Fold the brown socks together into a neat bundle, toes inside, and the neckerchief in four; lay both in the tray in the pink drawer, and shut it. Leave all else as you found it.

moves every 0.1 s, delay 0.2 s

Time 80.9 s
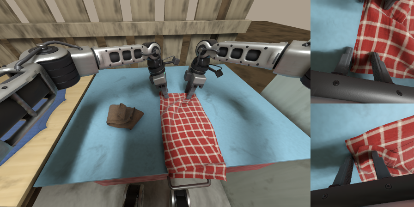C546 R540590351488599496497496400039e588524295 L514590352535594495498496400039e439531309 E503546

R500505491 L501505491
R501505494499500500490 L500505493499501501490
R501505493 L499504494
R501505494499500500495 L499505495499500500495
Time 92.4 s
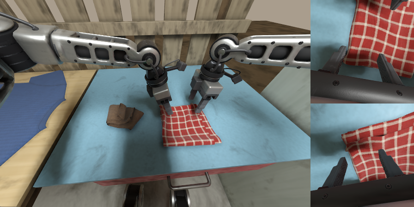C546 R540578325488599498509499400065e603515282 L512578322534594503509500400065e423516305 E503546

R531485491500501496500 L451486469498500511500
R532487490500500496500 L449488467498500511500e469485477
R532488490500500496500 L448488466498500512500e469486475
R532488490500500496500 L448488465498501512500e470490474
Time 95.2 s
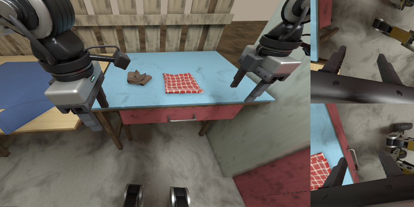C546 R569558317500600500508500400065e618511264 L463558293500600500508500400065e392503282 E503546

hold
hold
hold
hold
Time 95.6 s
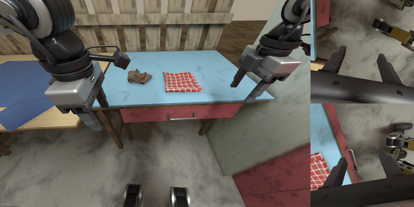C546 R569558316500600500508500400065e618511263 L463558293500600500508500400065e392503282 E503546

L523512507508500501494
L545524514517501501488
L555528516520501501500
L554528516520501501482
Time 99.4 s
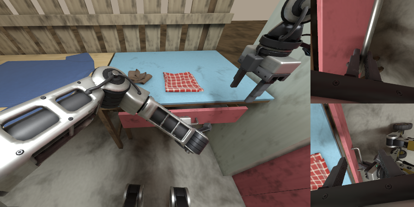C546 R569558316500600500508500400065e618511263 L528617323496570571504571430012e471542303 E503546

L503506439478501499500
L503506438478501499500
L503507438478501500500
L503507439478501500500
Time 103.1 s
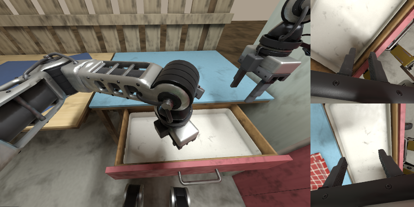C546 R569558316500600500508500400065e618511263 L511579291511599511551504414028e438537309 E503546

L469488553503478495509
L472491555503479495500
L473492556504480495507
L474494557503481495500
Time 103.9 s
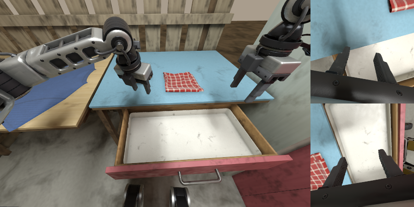C546 R570558316500600500508500400065e618511263 L485570339515595528593497462050e410535301 E503546

L477494558504481495506
L477494558503481495500
L477497557503483495500
L478511551503487497500
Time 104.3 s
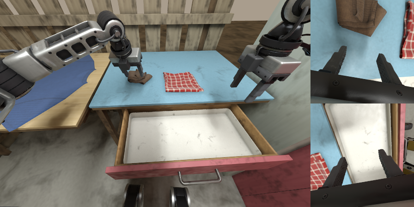C546 R569558316500600500508500400065e618511263 L474568365513592536599490490063e412535302 E503546

L480523541502492498500
L489519524
L498507508501499500503
hold
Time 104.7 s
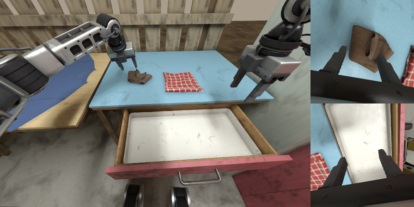C546 R569558316500600500508500400065e618511263 L464572387510591541598485510063e419535305 E503546

hold
hold
hold
hold
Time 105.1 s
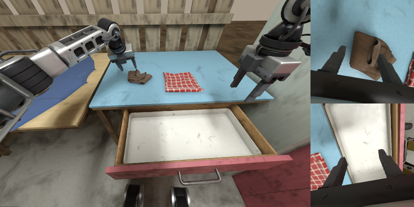C546 R569558316500600500508500400065e618511263 L463573389510590542598484510066e420536305 E503546

L493510502
L486520504
L491523503
L501520502
L510515502
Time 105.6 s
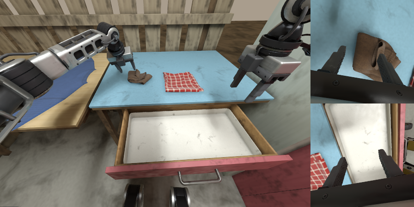C546 R569558316500600500508500400065e618511263 L460578389510590542598484510066e419538305 E503546

L514512502
L515510501
L511510501
L506512500
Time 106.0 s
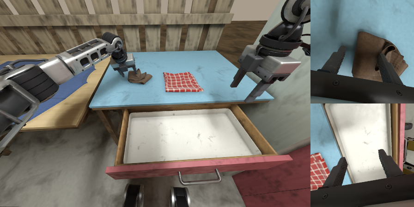C546 R570558316500600500508500400065e618511263 L463585390510590542598484510066e422541305 E503546

L503512500500500500487
L503509500
L506509501499500500473
L507508501
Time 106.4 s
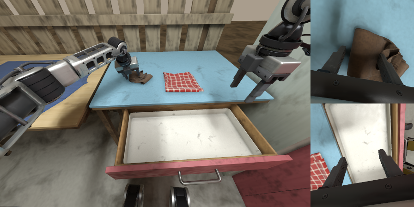C546 R569558317500600500508500400065e618511264 L466588391510590542598484510066e424542306 E503546

L506509500499500501490
L508509500499501501490
L507509500499500501490
L508509500499500501490
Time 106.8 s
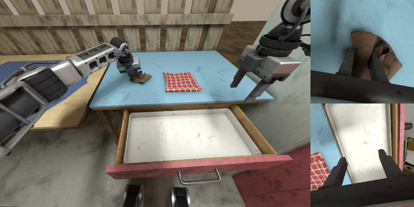C546 R569558317500600500508500400065e618511264 L469588391511590543598483510029e426542307 E503546

L507510500498500501490
L508510500498500501490
L507511499498500501493
L505511499498501501493
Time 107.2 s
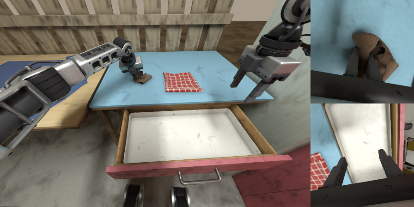C546 R570558317500600500508500400065e618512264 L472588392511590543598483510015e428542307 E503546

L503509499498501501494
L504497499499500500494
L507483499499500500494
L509471494
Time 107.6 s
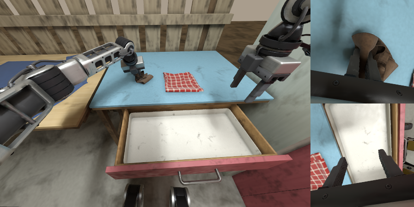C546 R570558317500600500508500400065e618511264 L474587392510590543598484510012e430542308 E503546

L510464487
L509462478
L510461472
L511461469
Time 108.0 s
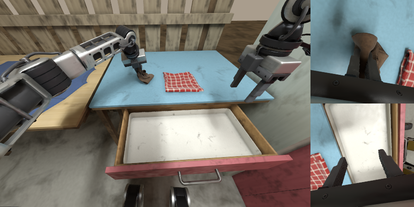C546 R569558316500600500508500400065e618511263 L478577389510590542598484510011e429537308 E503546

L510464471
L506478482
L502492494
hold
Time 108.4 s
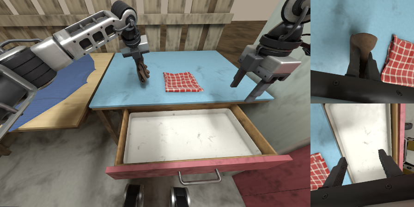C546 R569558316500600500508500400065e618511263 L482560376510590543598484510011e424530307 E503546

hold
hold
hold
hold
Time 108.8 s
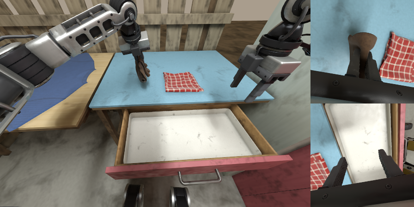C546 R569558316500600500508500400065e618511263 L482558375510590542598484510011e424529307 E503546

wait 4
L515503477495500499500
L529506453491500497500
L534507443489500496500
L533507444489499496500
L533507444488499496500
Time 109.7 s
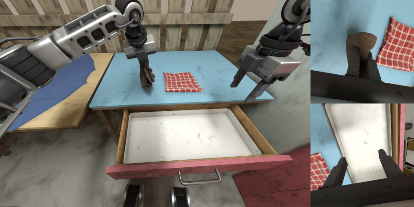C546 R569558316500600500508500400065e618511263 L490560362513593535598482512011e424530307 E503546

L533507444488499496500
L532510446489499496500
L528514450490499496500
L522522457491500497500
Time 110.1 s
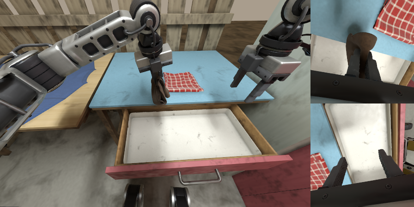C546 R570558316500600500508500400065e618511263 L504563337518597519596479517011e429534308 E503546

L516531465492500497500
L509542473494499498500
L504548478495499498500
L498549482496500498500
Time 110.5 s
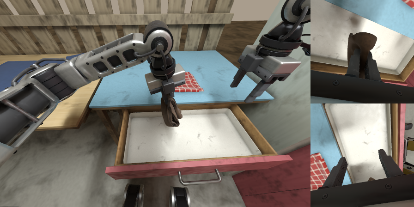C546 R569558316500600500508500400065e618511263 L513574320522597507595477520011e433541308 E503546

L492546486496500498500
L481539491
L472532495
L467528497
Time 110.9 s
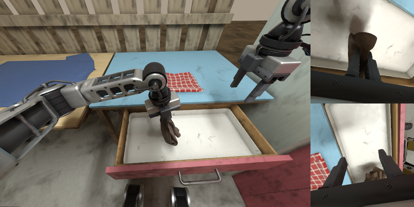C546 R569558316500600500508500400065e618511263 L511595312524597501595476522011e429554304 E503546

L465526498
L466525498
L469524498
L473522499
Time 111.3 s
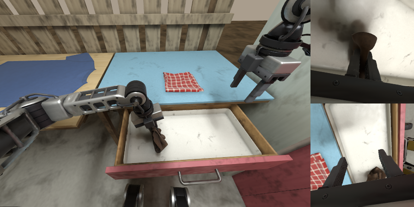C546 R569558316500600500508500400065e618511263 L497607311524597501595476522011e415559297 E503546

L477519499500500500510
L486511499500500500509
L495502500500500500519
L500498500
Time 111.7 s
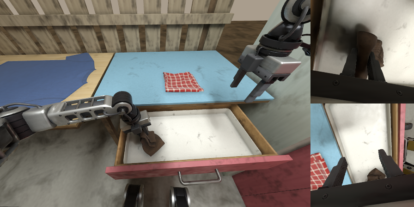C546 R570558316500600500508500400065e618511263 L486616311524597501595476522021e404562290 E503546

L501497500
hold
hold
hold
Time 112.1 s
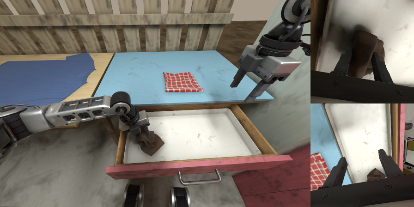C546 R570558316500600500508500400065e618511263 L485615311524597501595476522040e403561289 E503546

hold
R499500502 L499496500
R495503513 L495476500500501500500
R491506526501501501497 L492455501501503500500
R490508531501501502500 L498449504504511500500e497474510
R490507532501501502500 L507454505506520500500
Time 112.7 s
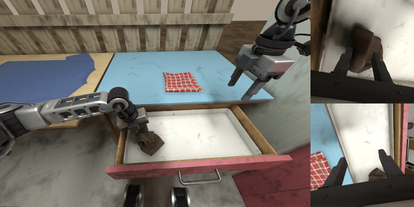C546 R568559320500600500508500400064e616511265 L484608311524597501595476521040e402559289 E503546

R490507532501501502500 L514457506507527501500
R489507532501502501497 L518460508509530501500
R489508531502502501500 L520464512509531500500
R489508531502501502500 L521468517509531500503
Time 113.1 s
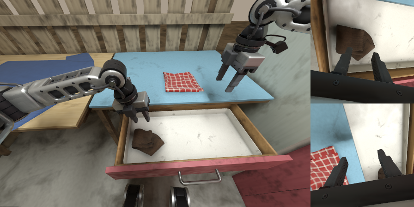C546 R564562334497600501506501400059e610511275 L487588313525597503596476487040e404549295 E503546

R489507532501501502500 L522475525509531500500
R489507532501501501500 L524482533510531500504
R489507531502501501500 L525489540510531500500
R491510528502501502497 L526493544510531500504
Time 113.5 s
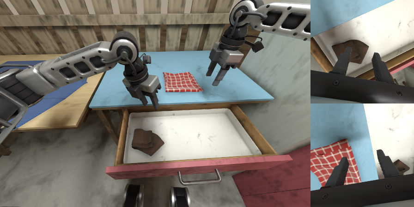C546 R559565348495600502504503400059e601513284 L497575322526596504579481442047e413542302 E503546

R494524516 L527494546510531500500
R496536503 L527495546510531500503
R499526497 L527495546510531500500
R500509498 L526498544510530500500
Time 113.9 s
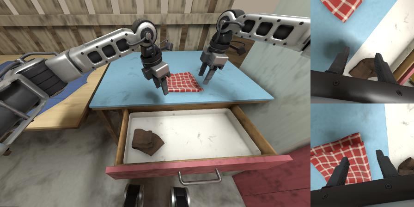C546 R556573358493600504503504400056e593517291 L509572341528596505544492410054e428538307 E503546

L520511530508523500500
R500500500 L513523514506515500500
L505519505503507499500
L501507501501502499503
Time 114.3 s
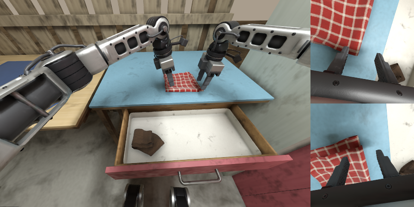C546 R555578357493600504503505400056e593520291 L518574356530595504506503400054e445534309 E503546

L500501500
hold
hold
hold
hold
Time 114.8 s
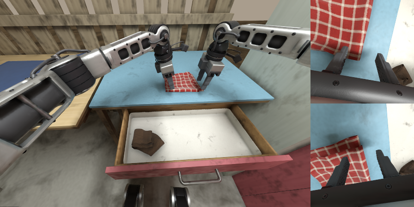C546 R555578357493600504503505400056e594520291 L519577356531595505502505400057e447536309 E503546

hold
R500500501
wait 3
R496510506 L501510506501500497500
R492520512501501500500 L503520512502501494500
R491525513 L503524514501501493500
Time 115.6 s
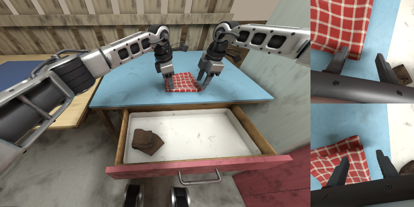C546 R555578357493600504503505400056e593520291 L519577356531595505502505400057e447536309 E503546

R493523510502500500500 L503522511501500494500
R496519506 L502519506
R499514503501500500489 L501515503501500499488
R500508503500500500500 L501508503
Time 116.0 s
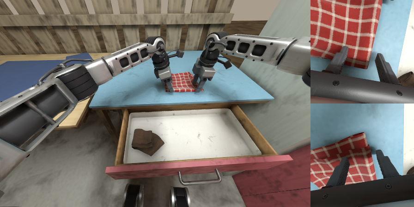C546 R552587362493600506502506400056e588525295 L521586361539592506502506400057e447542308 E503546

R500506506500500500489 L500505505500500500476
R500506508 L500505509
R501505509501500500490 L500505509500499500490
R500505509501500500490 L500505509500499500490
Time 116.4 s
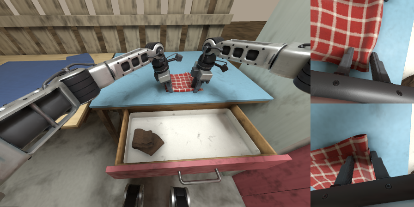C546 R552590364493600506502506400035e587527296 L521589363541591506502506400034e448544309 E503546

R500505508500500500490 L499504508500500501490
R500505508500500500490 L499504508500500501490
R501505506500500500492 L499505507500500500493
R501505506500500500492 L499505507500500500493
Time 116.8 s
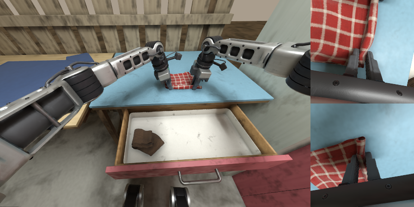C546 R551590367493600506502507400016e583527298 L521589366541591507502507400015e451543308 E503546

R502505506500500500494 L498505506499500501495
R502505504499500500494 L498505504499499501495
R502503502499500500495 L497503502
R502492501 L497492502
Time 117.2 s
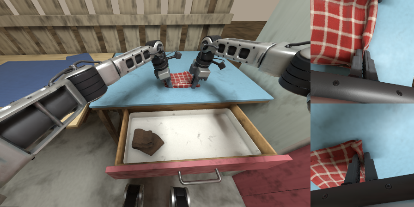C546 R551590369493599507502507400010e581528299 L521589368542591507501507400004e454542308 E503546

R503478500 L498478501500500502500
R503465496 L501465496501500502500
R504459492501500500500e511475493 L504460490501499503500
R506457488502499500500 L506458487501498504500
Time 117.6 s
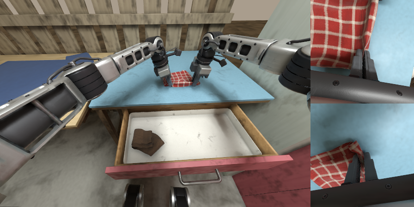C546 R551586369493600506502506400010e581526298 L521585369541591507502507400003e454539308 E503546

R507457485 L507457484501498504500
R507457484501499500500 L507457483501499504500
R507459484501498500500 L508459482501499504500
R508466480501499500500 L509466478501499504500
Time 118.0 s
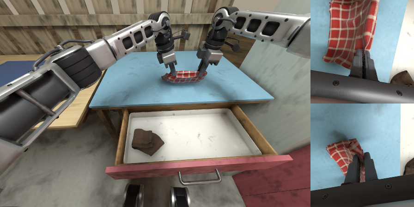C546 R554567364492599508503509400010e587515294 L523567363536593510504509400003e453530309 E503546

R509475475501499500500 L509475474501499503500
R510485469501499500500 L510486469
R511494465501500500500 L510494465501500501500
R511499463501500500500 L511499463
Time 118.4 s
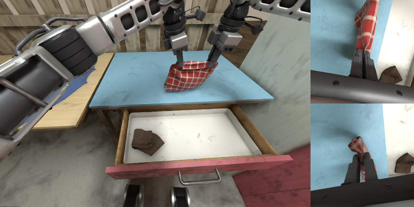C546 R557552356492599510505511401010e595508287 L527552354531594512505511401003e453522308 E503546

R511500462501500500500 L511500462501500500500
R511500462501500500500 L510501462501500500500
R510500464 L510501464501500500500
R506501478500500500500 L506500478
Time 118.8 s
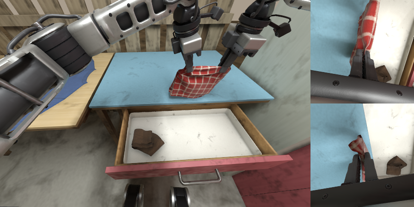C546 R562551339493599513505513401010e608508275 L532550338530594514505513401003e450522309 E503546

R502501493 L502500493
hold
hold
hold
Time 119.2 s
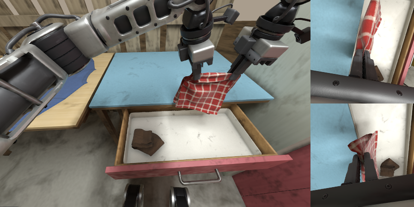C546 R564551329492599514505514401010e614510268 L534550328530594515506514401003e450521309 E503546

hold
hold
hold
hold
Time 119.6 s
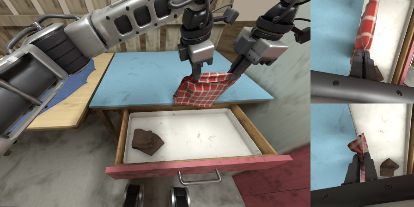C546 R564551330492599513505514401010e614510268 L534550328530594515505514401003e450522309 E503546

hold
hold
hold
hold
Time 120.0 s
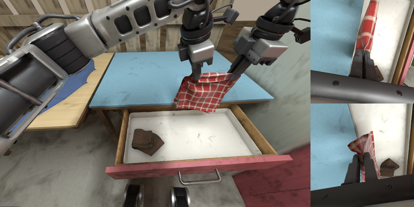C546 R564551330492599513505514401010e614510268 L534550328530594515505514401003e450522309 E503546

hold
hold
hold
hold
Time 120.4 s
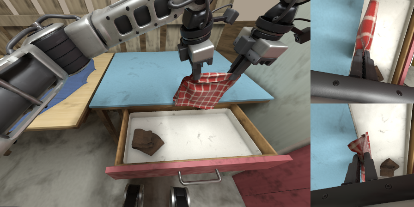C546 R564551330492599513505514401010e614510268 L534550328530594515505514401003e450522309 E503546

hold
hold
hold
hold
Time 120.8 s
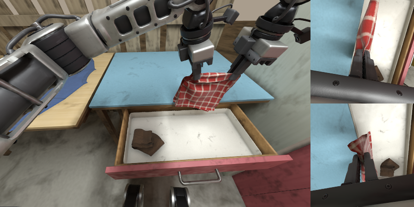C546 R564551330493599513505514401010e614510268 L534550328530594515505514401003e450522309 E503546

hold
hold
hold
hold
